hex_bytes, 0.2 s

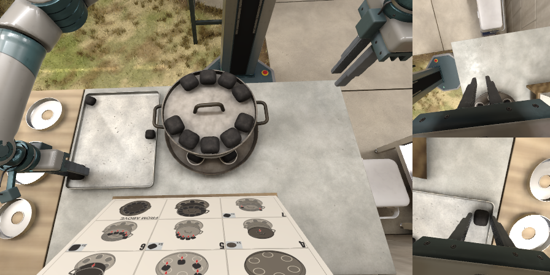R -431 594 109, 0 100 0, -100 0 -2, 55. L 313 400 303, 0 100 0, 2 0 -100, 27. Camera 1426, -3 94 34, 100 3 0

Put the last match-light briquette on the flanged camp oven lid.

80080080A800800800918800800800800800800CAA
